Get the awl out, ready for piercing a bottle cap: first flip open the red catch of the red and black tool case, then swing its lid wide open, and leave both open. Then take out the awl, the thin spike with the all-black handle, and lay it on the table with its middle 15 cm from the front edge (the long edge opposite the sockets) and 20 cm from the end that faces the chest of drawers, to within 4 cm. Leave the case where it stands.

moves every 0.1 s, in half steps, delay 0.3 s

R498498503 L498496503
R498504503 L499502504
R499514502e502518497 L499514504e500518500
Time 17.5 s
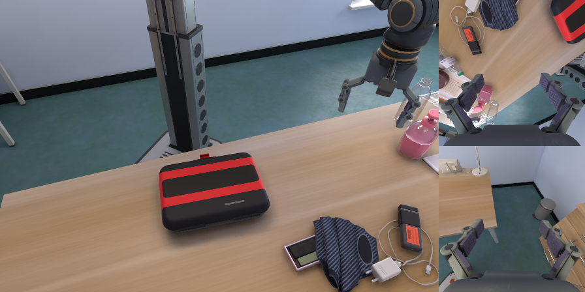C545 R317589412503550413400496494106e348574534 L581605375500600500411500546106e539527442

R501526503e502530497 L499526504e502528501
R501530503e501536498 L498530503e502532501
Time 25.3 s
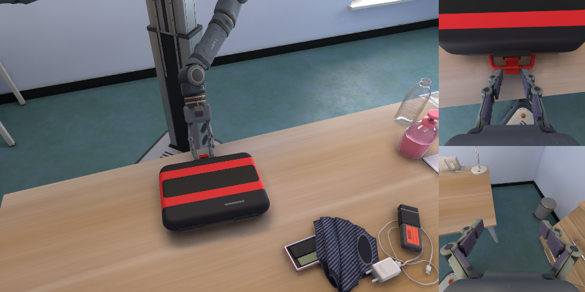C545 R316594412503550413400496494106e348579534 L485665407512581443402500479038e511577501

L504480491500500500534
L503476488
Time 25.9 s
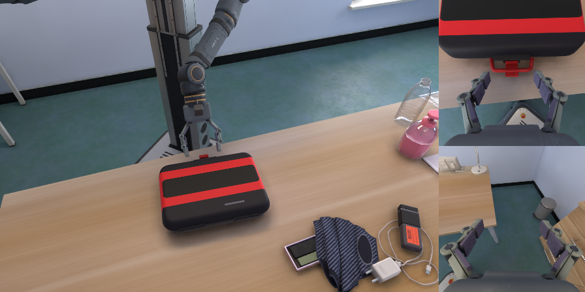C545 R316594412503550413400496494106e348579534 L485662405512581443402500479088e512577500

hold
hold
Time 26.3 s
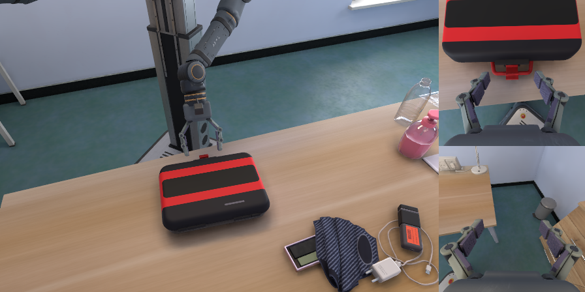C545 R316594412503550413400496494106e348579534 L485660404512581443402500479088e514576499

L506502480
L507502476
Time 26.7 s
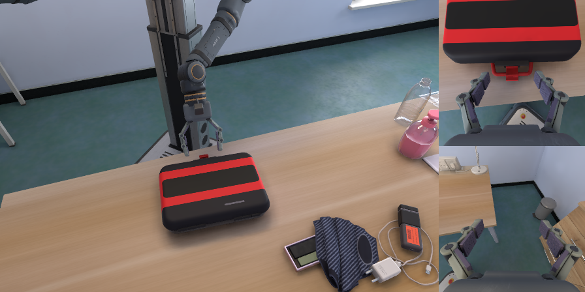C545 R316594412503550413400496494106e348579534 L486660403512581443402500479088e514576499

hold
hold
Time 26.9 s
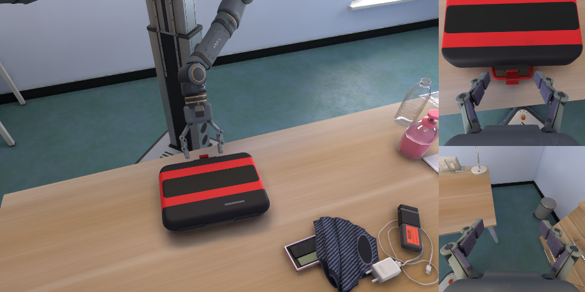C545 R316594412503550413400496494106e348579534 L486661401512581443402500479088e514577497

L502498501497498501477
hold
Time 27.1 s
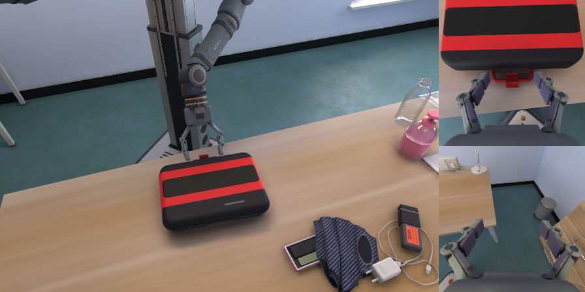C545 R316594412503550413400496494106e348579534 L486661399512581443402500479088e514577496

hold
L501500503500500500500
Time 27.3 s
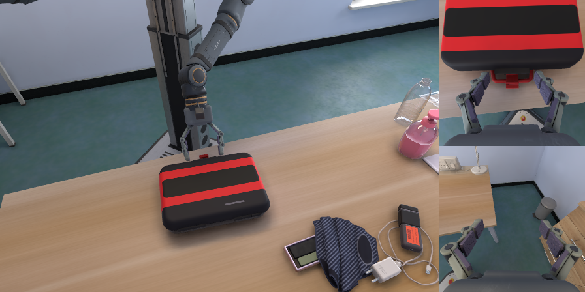C545 R316594412503550413400496494106e348579534 L486661399512581443402500479088e514577495

hold
hold
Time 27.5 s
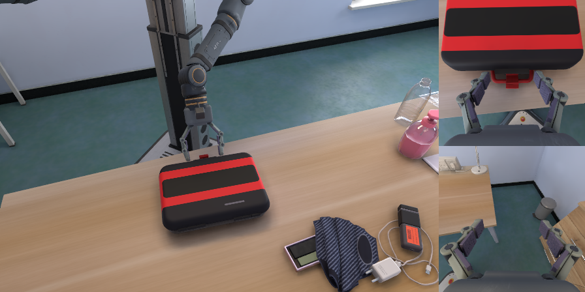C545 R316594412503550413400496494106e348579534 L486661399513580442402500478084e514577496

L501498503
L501488503501500498493
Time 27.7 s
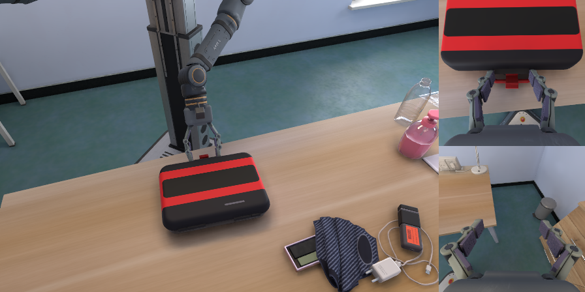C545 R316594412503550413400496494106e348579534 L486661399513580442402499478070e514577496

L502476501
L501450498503500499500
L502428494
L504404483502500501500
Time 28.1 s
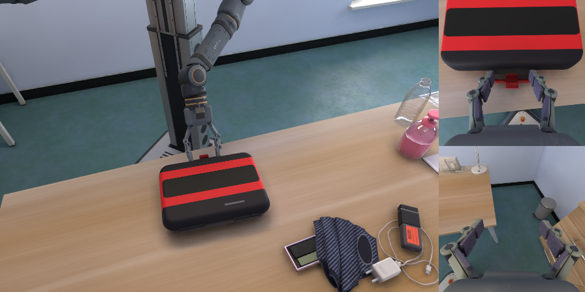C545 R316594412503550413400496494106e348579534 L486661399513581442402500478070e514577496

L506390473
L509380458502500501500
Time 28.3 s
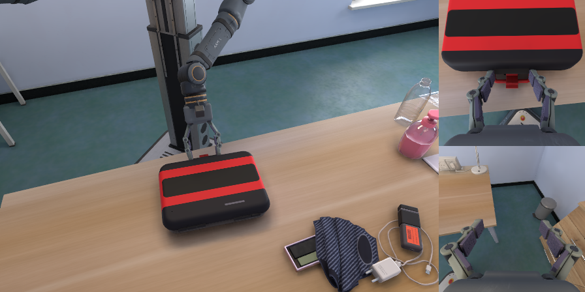C545 R316594412503550413400496494106e348579534 L486658399513581443402500478070e515576495

L512380446
L515382431502502501500
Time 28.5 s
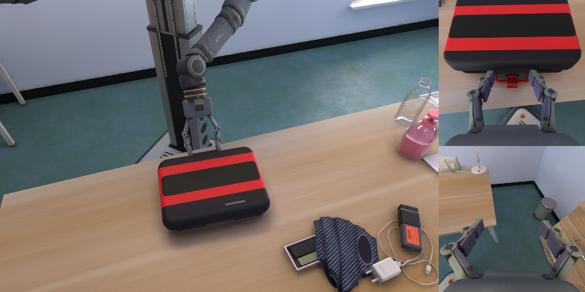C545 R316594412503550413400496494106e348579534 L487651399513582444402500478070e520574494

L517388417502502501500
L519396407503502502500
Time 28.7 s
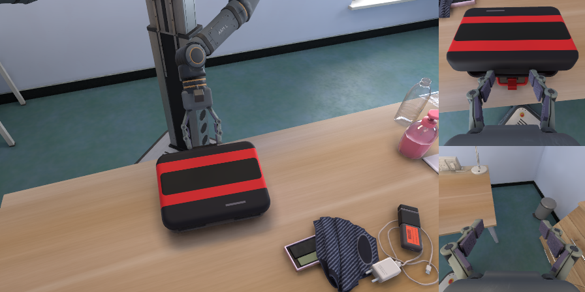C545 R316594412503550413400496494106e348579534 L487642396513582445403500478070e527569489

L521406396
L524416386502500501500
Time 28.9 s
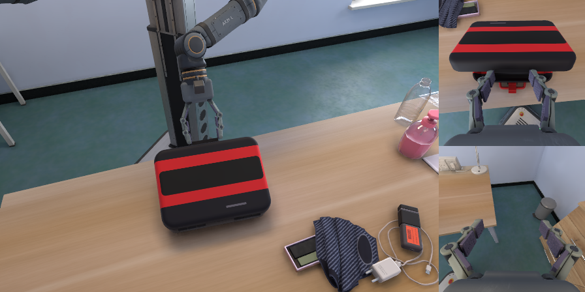C545 R316594412503550413400496494106e348579534 L488633391513583445403500478070e534562479

L527428378502500501500
L529442370502500501500
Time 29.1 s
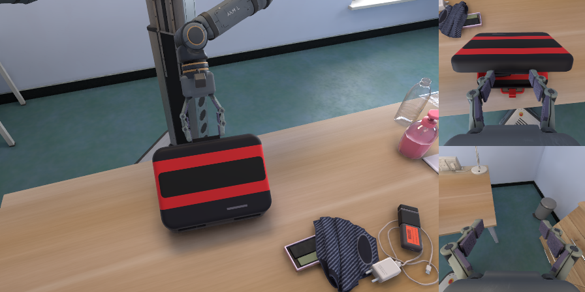C545 R316594412503550413400496494106e348579534 L490624384512583446402500478070e540553467

L530456369502500501500
L530472369502500501500
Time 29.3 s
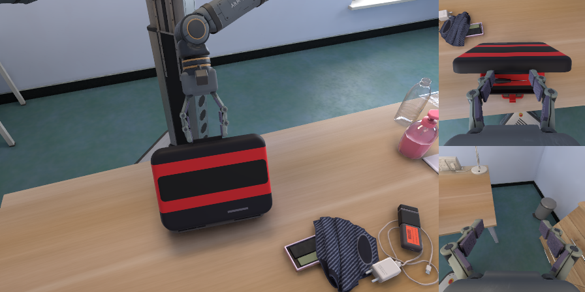C545 R316594412503550413400496494106e348579534 L491618376512584447402500478070e542545458

L529486375502498501500
L528500384
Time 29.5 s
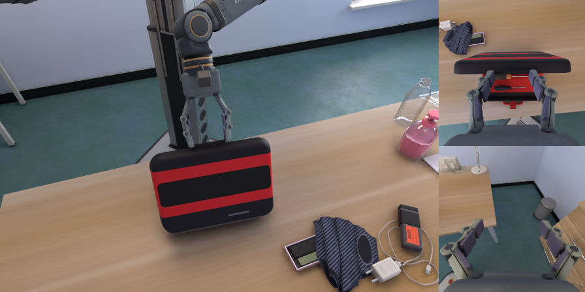C545 R316594412503550413400496494106e348579534 L494612366512585448402501479070e540545453

L523510397500498500500
L518514416
